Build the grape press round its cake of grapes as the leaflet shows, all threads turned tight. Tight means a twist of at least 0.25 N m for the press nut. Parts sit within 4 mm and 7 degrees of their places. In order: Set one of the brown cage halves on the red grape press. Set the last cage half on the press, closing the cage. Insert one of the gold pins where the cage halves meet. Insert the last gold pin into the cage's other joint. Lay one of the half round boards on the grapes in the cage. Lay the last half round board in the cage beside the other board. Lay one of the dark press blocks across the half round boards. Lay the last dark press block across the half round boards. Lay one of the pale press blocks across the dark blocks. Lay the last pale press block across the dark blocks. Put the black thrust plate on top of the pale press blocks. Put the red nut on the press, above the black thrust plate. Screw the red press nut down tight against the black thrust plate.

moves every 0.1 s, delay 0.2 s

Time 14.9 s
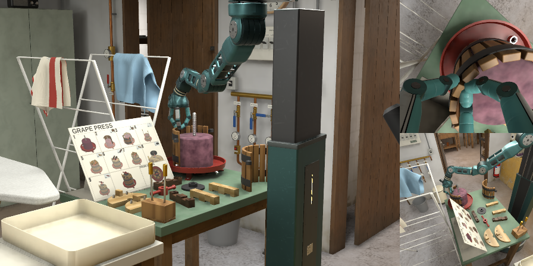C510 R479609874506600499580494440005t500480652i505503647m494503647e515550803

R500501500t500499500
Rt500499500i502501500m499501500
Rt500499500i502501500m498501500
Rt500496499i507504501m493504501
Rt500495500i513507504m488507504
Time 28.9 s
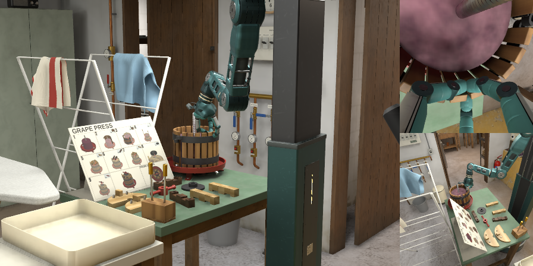C510 R512610844521593529592471526006t500493647i506503648m482510652e534564768

R499499500
hold
hold
R500501500500500500500t500510493i482490485m530482479
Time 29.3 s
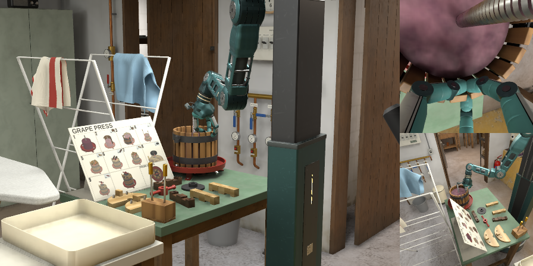C510 R511610845521593530592471526006t500493647i506503648m482510652e533563770

Rt500499499i495497495m518490490
Rt500486504i510506503m502499498
Rt500482505i516509505m496502500
Rt500482506i518510506m495503501
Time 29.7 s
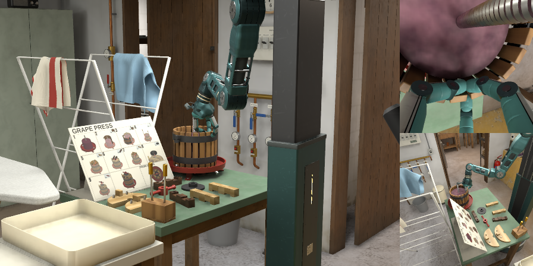C510 R510610845521593529592471526008t500492647i506504647m482511652e533563770

Rt500487503i515509504
Rt500491502i505503501m498501501
Ri499500500
Rt500493502
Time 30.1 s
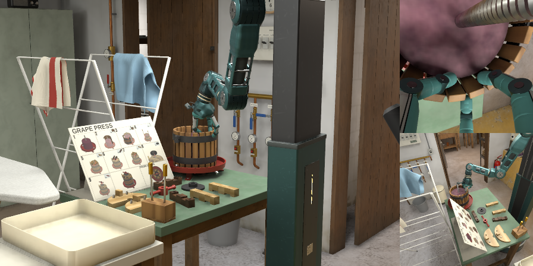C510 R511610845521593530592471525037t500475652i525514653m477513653e533563770

hold
Rt500494502
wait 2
R499498499t500495503
R499494499t500499502i497499500m503498500
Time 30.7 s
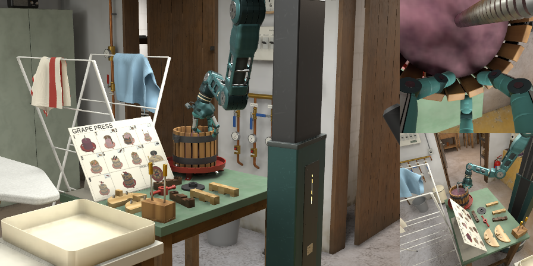C510 R511610845521593530592471525036t500473652i523513653m477513653e533563770

R499485499500499501500t500503499i495497498m505497498
R498477498502498502500t500515494i485491493m515491493
R495474490506496508500t500505499i499500500m501500500
R491476479509492513500
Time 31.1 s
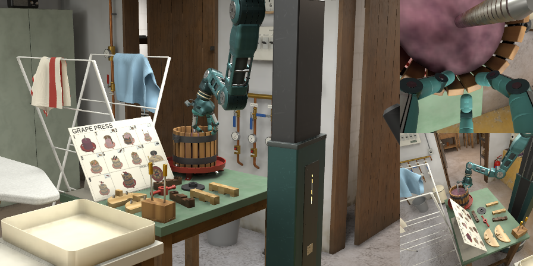C510 R510606845520593530592472526031t500474653i519511652m481511652e533563770

R487482468511489516500m493504503
R483487461511487516500
R479491455509486515500
R477493452507485513500
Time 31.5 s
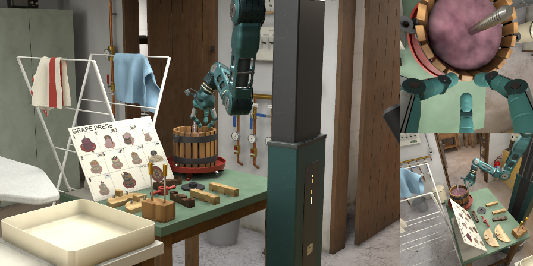C510 R506597836499590543593485534028t500477653i519511652m481511652e537567761

R475495449505484510500
R474496447503484507500
R473495444501484506500
R473495443499484504500
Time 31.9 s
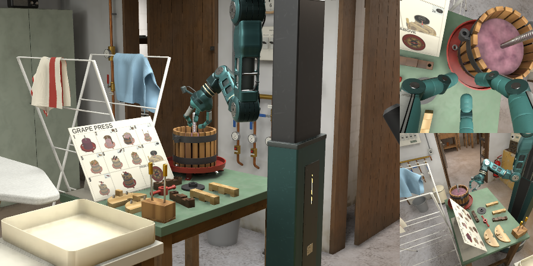C510 R495594816475584548585495552029t500477653i520511652m480512652e542570741

R474495443498483503500
R475496442497483502500
R477497442495482501500
R478497442494482500500
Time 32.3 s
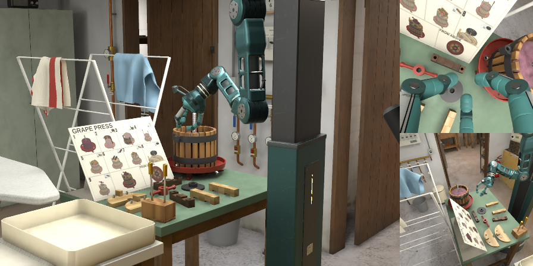C510 R484592793460582540571500570029t500477653i520511652m480512652e547569729

R479496442494482499500
R481497441493482498500
R484498440493482497500
R487499439493483497500
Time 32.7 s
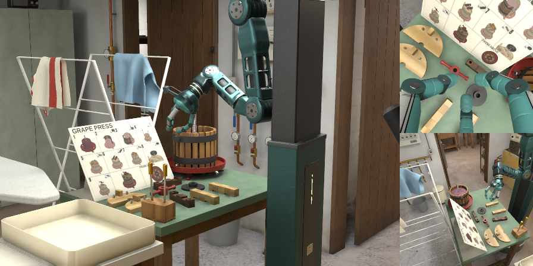C510 R475590768453585524552505586029t500477653i520511652m480512652e554568726

R491501438494484496500
R496502438495485496500
R499503439496487495500
R502505439497488492500
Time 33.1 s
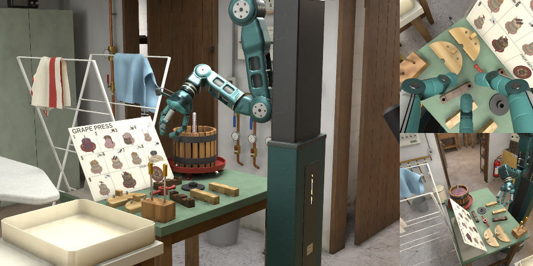C510 R471590743454589506531510595029t500477653i520511652m480512652e557568731

R502506440498489488500
R502507441500490483500
R500509444503491478500
R499511449505492476500
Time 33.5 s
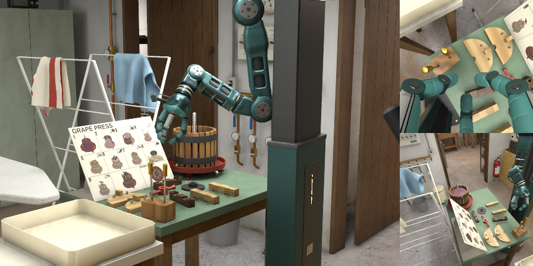C510 R472592718465594497516510598029t500477653i520511652m480512652e556569738

R499515463505495480500
R500517478503497487500
R501515492501499494500
R501510499
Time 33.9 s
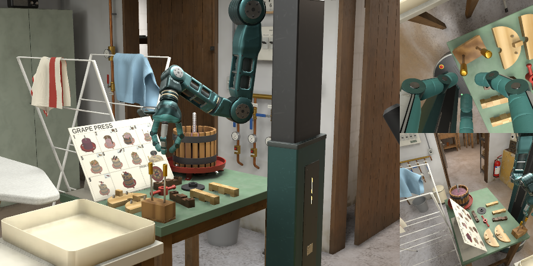C510 R473598700494600501508499600029t500477653i520511652m480512652e535570736

R500505501
R499502501500500500500
hold
hold
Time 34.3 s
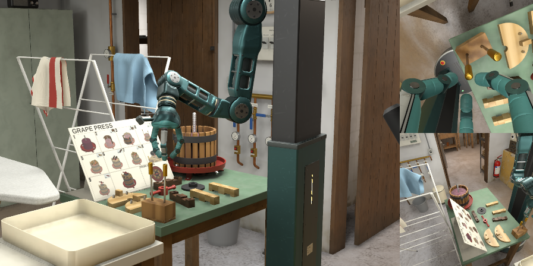C510 R473602699497600502508499600029t500477653i520511652m480512652e534569735

hold
R501499500
R501502501499500500500
R500507502
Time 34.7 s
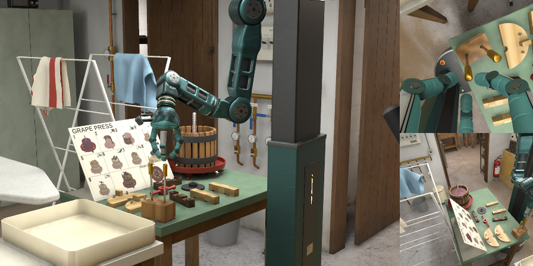C510 R473602699497600502508498600029t500477653i520511652m480512652e533569735

R500515503498500501500t500506500i495497500m505497500
R500521504t500512500i490494500m509495500
R500522503t500506500i495497500m505497500
R500516501t500507497i491495496m509495496
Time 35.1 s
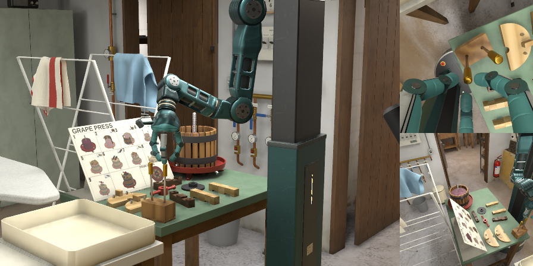C510 R473606699497600500508500600024t500480653i517510653m482510652e535569736

R500509500t500515492i481489488m519489489
R500504500t500518490i478488486m522487486
Rt500518490i477487485m523487485
Rt500520489i475486483m525485483
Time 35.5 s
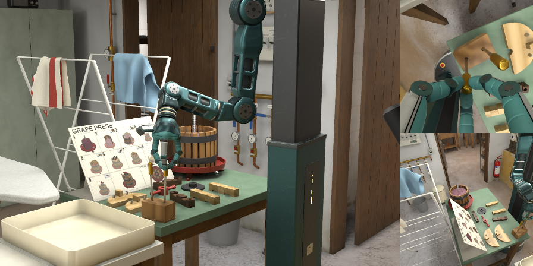C510 R473611700496600500508501600009t500488651i511506651m488507651e537570737

Rt500522487i473484480m528484480
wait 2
R501498500
R501491500
R500477500
R501463502499500500500
R502456509499504500500
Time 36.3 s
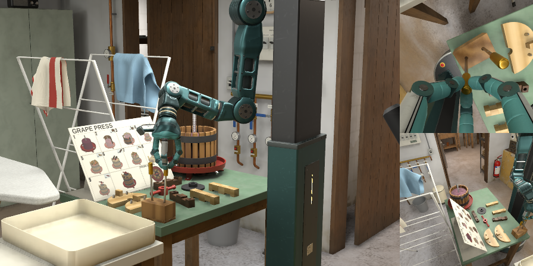C510 R473610700496600500508500600008t500488651i510506651m488507651e537570737

R502456520500509500500
R501467537500517499500
R501479552500523499500
R502488560500527499500
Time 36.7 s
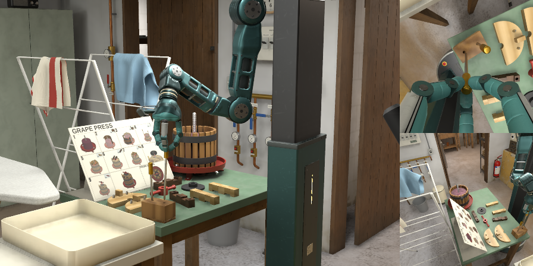C510 R474594704496600499513502599008t500488651i510506651m488507651e534569736

R502491561500527500500
R501492561500527501500
R499492561500527501500
R498492560501526501500
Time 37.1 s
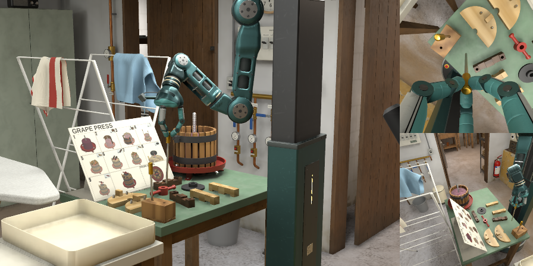C510 R474587726496600499546503589008t500488651i510506651m488507651e537570739

R496492560501526501500
R496492561501525501500
R495491562500524501500
R496489563500523501500
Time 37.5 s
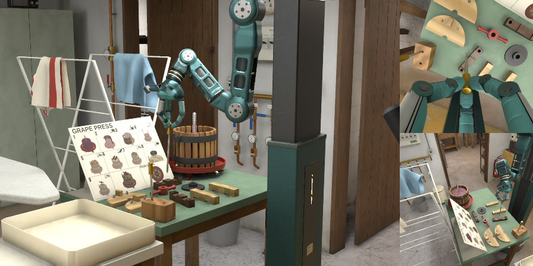C510 R474584750495600500575504566008t500488651i510506651m488507651e536570741

R496487563500522501500
R496486562500521501500
R497484563500520501500
R499482563500519501500
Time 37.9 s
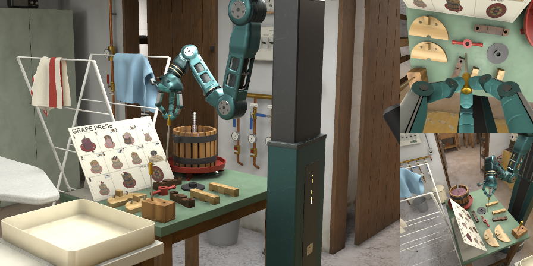C510 R472579775493600500592506538008t500488651i510506651m488507651e529568750

R502481562500517500500
R505479561500516500500
R507478561501515500500
R510478560500515499500
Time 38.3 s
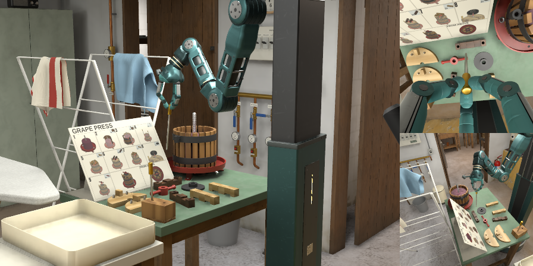C510 R472573801493600501599507513008t500488651i510506651m488507651e522563765

R512478559500515498500
R515479559500515498500
R517481559501515499500
R520486560501516500500
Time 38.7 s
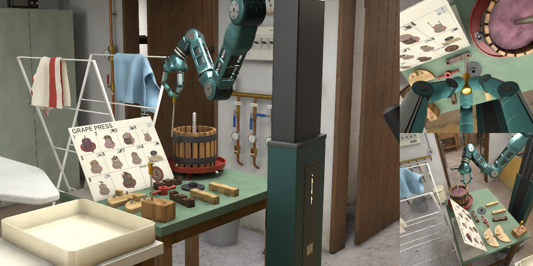C510 R476564826494600501599506491008t500488651i510506651m488507651e519554782

R522490559501517501500
R526494558501517502500
R530497555501517502500
R538499549500518500500
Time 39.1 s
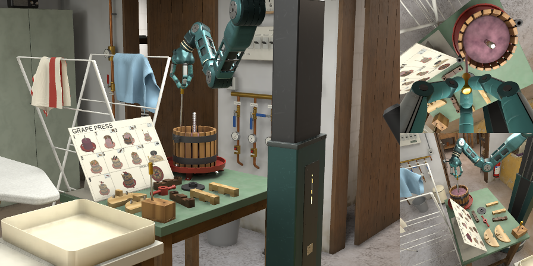C510 R484558850495600502595505469008t500488651i510506651m488507651e521544796

R545501543499518498500
R548504536498517497500m528484478
R545508530498515497500
R534512521499511497500
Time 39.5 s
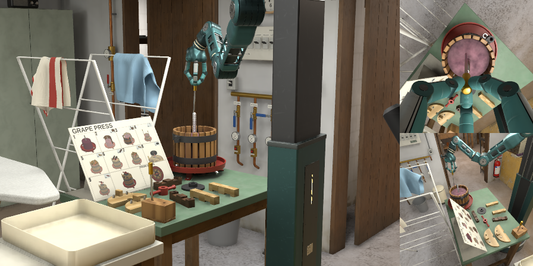C510 R498557871496600502584505447008t500488651i510506651m488507651e528536805

R522515513500507498500
R510514506
R503510502
R499504500
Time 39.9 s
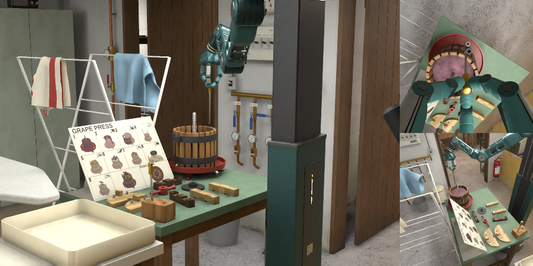C510 R513562880499600500574500433008t500488651i510506651m488507651e534532809

hold
R500500499
hold
hold
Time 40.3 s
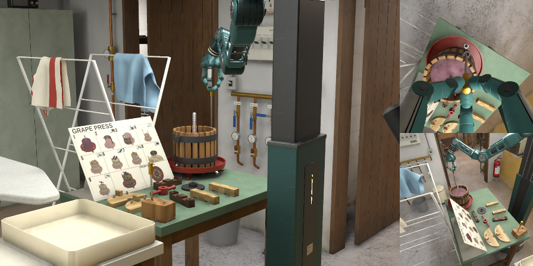C510 R514565881500600500574500433008t500488651i510506651m488507651e534533808

R500500498
R500501496501501500500
R500502494
R500503494501500500500
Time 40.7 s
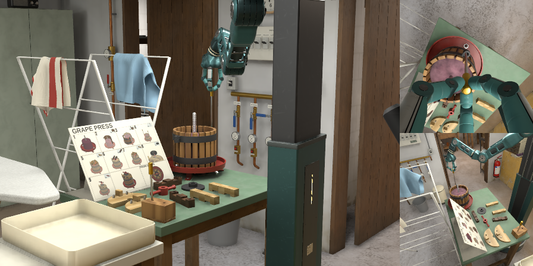C510 R514565880500600500574501433008t500488651i510506651m488507651e534533808

R501503496
R501504498
R500505500
R500506500
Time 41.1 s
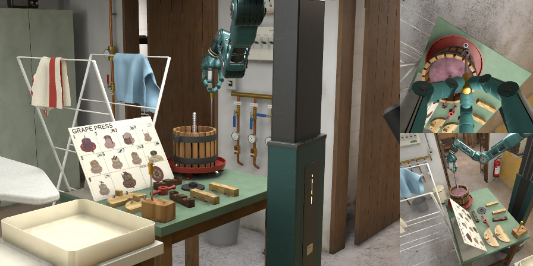C510 R514566878500600502574501432008t500488651i510506651m488507651e534536806

R500506500
R500506500
R500505500
R500505500
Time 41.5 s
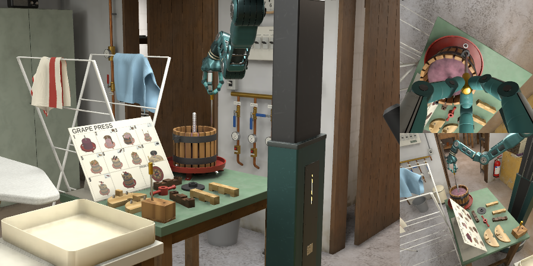C510 R515569879500600502574501432008t500488651i510506651m488507651e535537805

R500506500
R500506500
R500505500
hold
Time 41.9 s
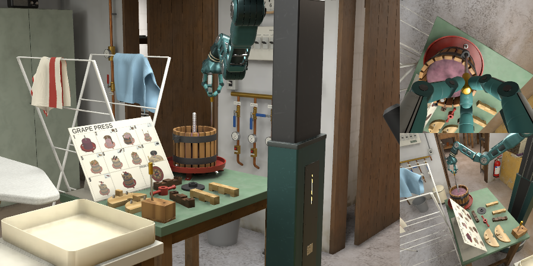C510 R515571879500600502574501432008t500488651i510506651m488507651e535538805

R500501499
hold
hold
R499506500
R499515500
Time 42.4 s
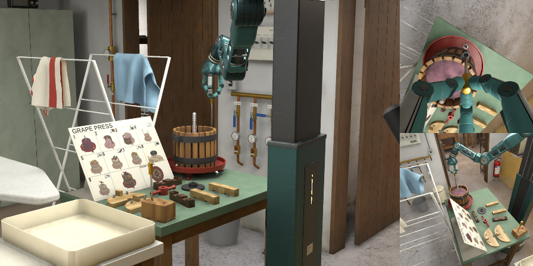C510 R515572879500600502574501432008t500488651i510506651m488507651e535538804

R500528500
R500536501
R500541501
R500541501
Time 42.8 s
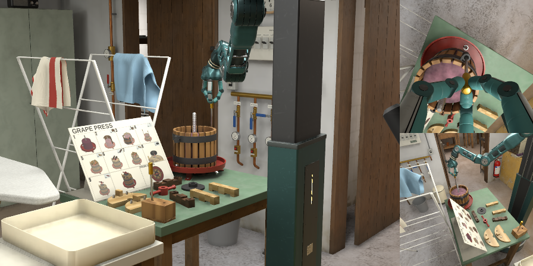C510 R514580879500600501574501432008t500488651i510506651m488507651e535540803

R500534501
R500526500
R500519500
R499515500
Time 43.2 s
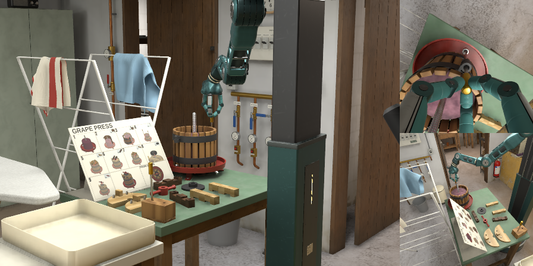C510 R514595879500600501574501432008t500488651i510506651m488507651e535542801

R499511502500500500500
R499509504499500499500
R499506504498500499500
R499504503t500516492i479488486m522487485
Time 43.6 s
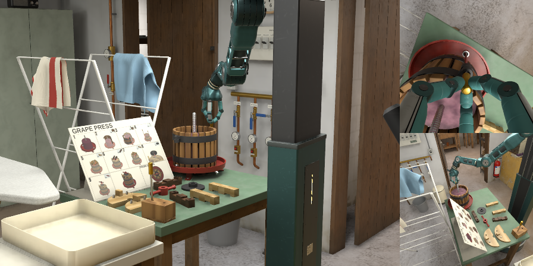C510 R514602880500600501574501432008t500488651i510506651m488507651e535542801

Rt500506498i492496496m508495496
Rt500499500i501500500m499500500
Rt500499499
Rt500499499i501501500m499501500
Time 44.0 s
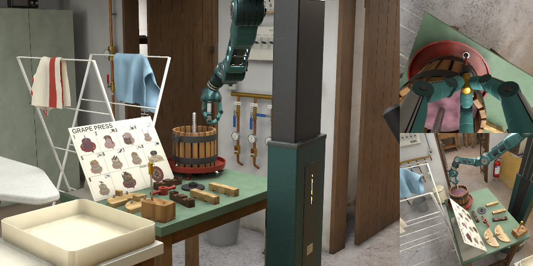C510 R514603881501600500574499432010t500487652i511506652m488507652e534539804

Rt500498500i502501500m499501500
Rt500495500i505503500m496502500
Rt500493500i505503500m495503500
hold
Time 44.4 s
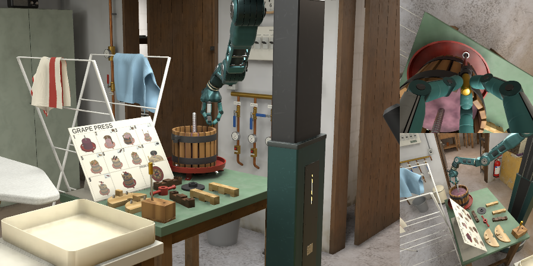C510 R514603881501600500574499432015t500485652i513508652m486508652e534539804

Rt500498501i502501501m498501501
Ri501501501
Rt500500501
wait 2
R500496500
R500491500t500498500i502501500m498501500
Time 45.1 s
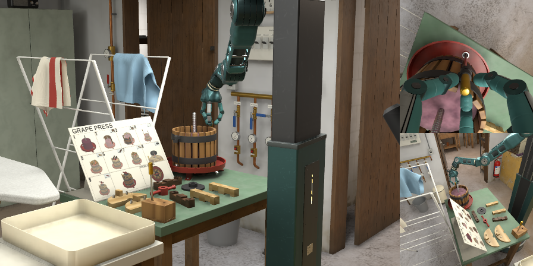C510 R514603881501600500574499432026t500479653i518510653m481511653e534539804

R499483499501500501500
R498478496504499502500
R496477488510497503500
R493480480515496504500
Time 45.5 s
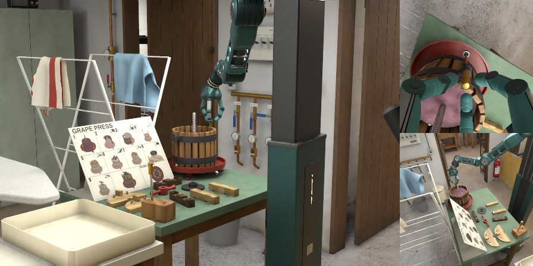C510 R514599881500600501574501433029t500477653i519511653m480512653e535540803

R489481471519494506500
R486480465522493507500
R483480458523491507500
R481481453523489506500
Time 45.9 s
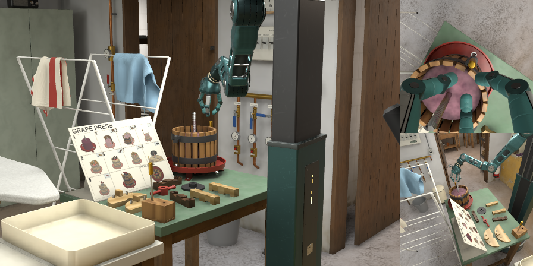C510 R510590873492597523577520440030t500477653i520511653m480512653e536553789

R479485448520487504500
R478490445517486502500
R477495444513485501500
R476499443509485500500
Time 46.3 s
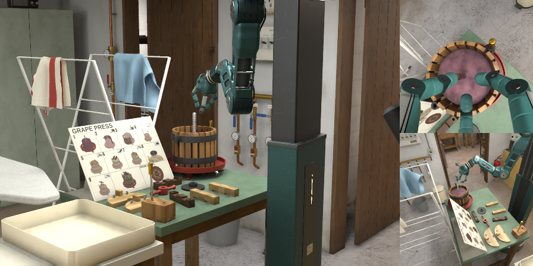C510 R502582854480585549583541462030t500477653i520511653m480512653e538566763

R476501443505484499500
R476502443503483498500
R477502443501483498500
R476502443500483498500
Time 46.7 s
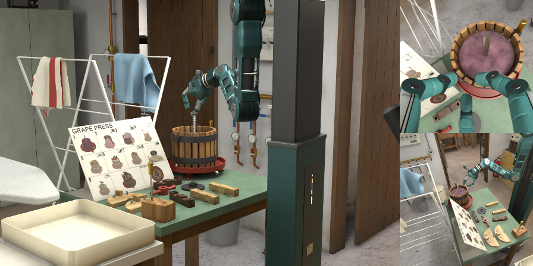C510 R492581831470579553589544486030t500477653i520511653m480512653e542570741

R476501443500482498500
R476501444500482498500
R475501444498481498500
R474501445497481498500
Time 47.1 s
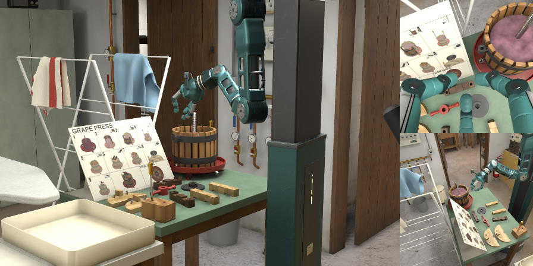C510 R482582807460579546591540509030t500477653i520511653m480512653e547569729

R474501446496480497500
R474501446495480497500
R476501446495481497500
R477502444495482497500
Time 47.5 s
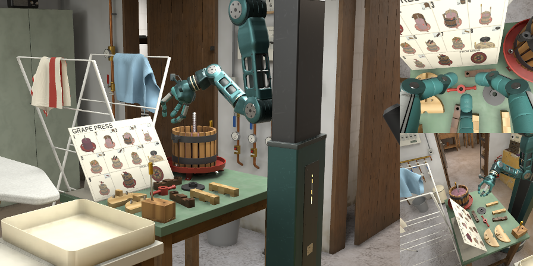C510 R472582784453583532587537531030t500477653i520511653m480512653e553568725

R480504442495483497500
R484505442495484497500
R489507442495486497500
R492509441495487496500
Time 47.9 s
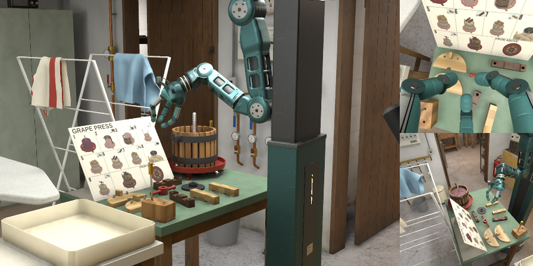C510 R463583761451586515579536550030t500477653i520511653m480512653e556568729

R495511441496489494500
R497512441496490491500
R498513442497491486500
R497514444498491481500
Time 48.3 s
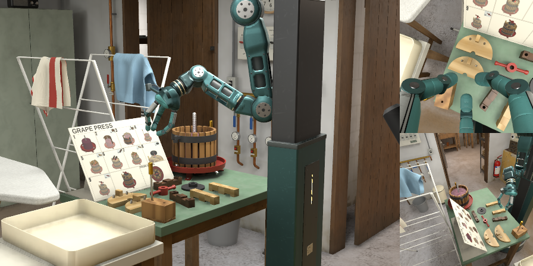C510 R461587736456590502572533561030t500477653i520511653m480512653e558568735

R496515448500492476500
R495517455501494474500
R496518468501496478500
R498519482501497485500
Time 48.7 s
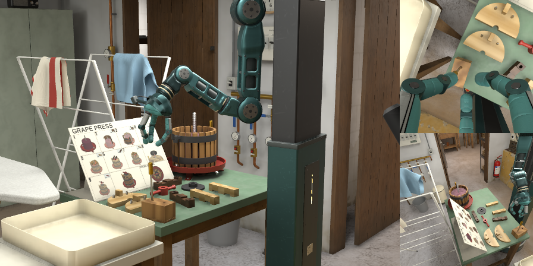C510 R460594714483599498571514569030t500477653i520511653m479512653e543570739

R501516493500498492500
R502511498
hold
R500502501
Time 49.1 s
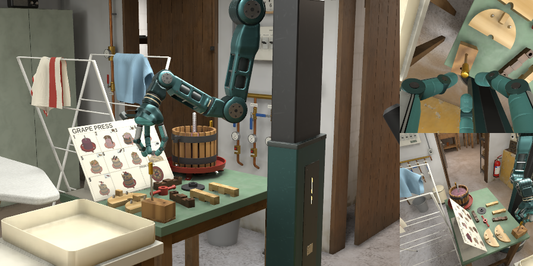C510 R460601707503600499570499571030t500477653i520511653m479512653e530569735

hold
hold
R499505499501500500500
R500511498502500501500t500504500i497498500m503498500
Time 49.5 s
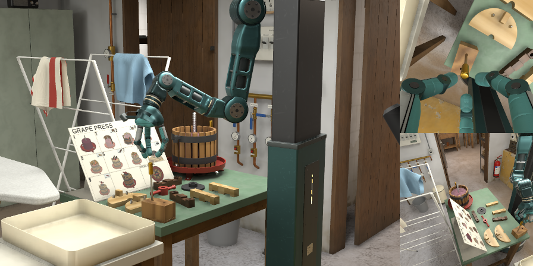C510 R460602707503600498570499571030t500477653i520511653m479512653e530569736

R500518498t500509500i492496500m508495500
R500522498502499500500t500505499i496498499m504498499
R499519499t500508496i490494495m510494495
R499513499t500503500i498499500m503498500
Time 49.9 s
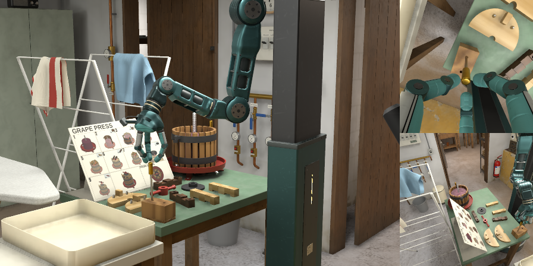C510 R460607707502600500570498571020t500483653i516509653m484509653e532569736

R500506500t500502501i498499501m502499501
Rt500503498i494497497m506497497
Rt500512492i482490488m518490488
Rt500520487i473485479m526485479
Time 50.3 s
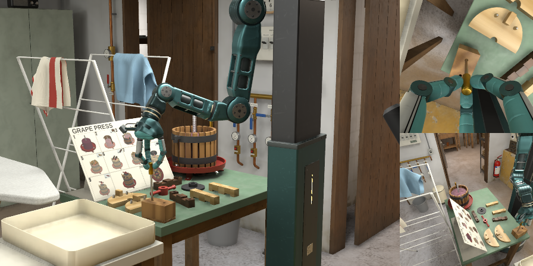C510 R460612706502600502570497572013t500486652i513507652m487507652e532569736

hold
Ri476486481m524486481
Rm524486482
hold
